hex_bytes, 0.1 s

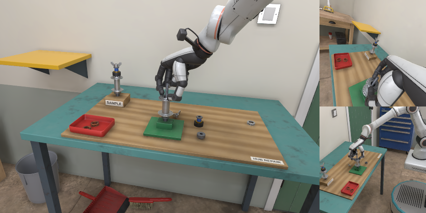R 28 265 664, -23 97 -12, -49 -1 87, 18, tips 24 38 155, 25 91 157, 9 64 89, -14 60 80, -31 60 73. Base. Camera 401, 2 41 91, 100 -4 0

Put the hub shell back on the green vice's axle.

8167FD7A3800800800D658008008007FE8127FE8007FF80D8087F68117F580A80D800800800
